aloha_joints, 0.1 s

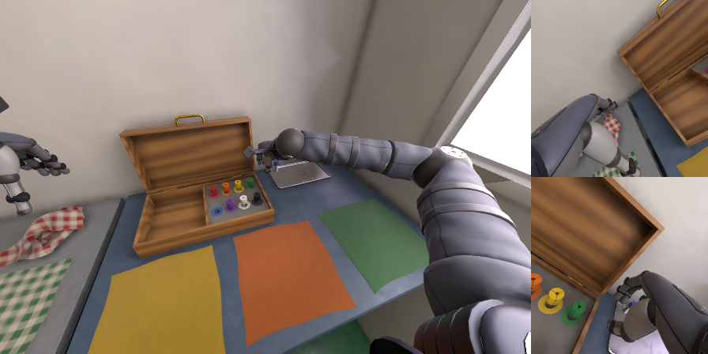R joints 94 51 -90 108 46 -66 67, 632 -207 118, 27 1 -96, 96 -1 27, 33, tips 15 23 124, 23 71 125, 7 71 126, -10 41 66, -21 39 60. L joints 128 62 -99 109 87 -82 47, 520 279 255, 0 0 -100, -100 0 0, 96, tips 15 12 123, 21 -106 124, 4 -106 125, -13 -107 122, -28 -104 102. Torso joints 548. Base. Head -20 37. Camera 132 -30 474, 75 -27 -61, -34 -94 0
[2.228, 1.076, -1.732, 1.899, 1.527, -1.426, 0.824, 1.00, 0.015, 0.012, 0.123, 0.021, -0.106, 0.124, 0.004, -0.106, 0.125, -0.013, -0.107, 0.122, -0.028, -0.104, 0.102, 1.637, 0.894, -1.566, 1.882, 0.808, -1.148, 1.174, 0.34, 0.015, 0.023, 0.124, 0.023, 0.071, 0.125, 0.007, 0.071, 0.126, -0.010, 0.041, 0.066, -0.021, 0.039, 0.060, 0.548, 0.000, 0.000, 0.000, -0.350, 0.650]

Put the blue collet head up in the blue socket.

[2.230, 1.074, -1.731, 1.896, 1.529, -1.428, 0.823, 1.00, 0.015, 0.012, 0.123, 0.021, -0.106, 0.124, 0.004, -0.106, 0.125, -0.013, -0.107, 0.122, -0.028, -0.104, 0.102, 1.641, 0.986, -1.572, 1.853, 0.855, -1.065, 1.077, 0.35, 0.015, 0.023, 0.124, 0.023, 0.072, 0.126, 0.007, 0.070, 0.125, -0.010, 0.041, 0.066, -0.021, 0.039, 0.059, 0.547, 0.000, 0.000, 0.000, -0.350, 0.651]
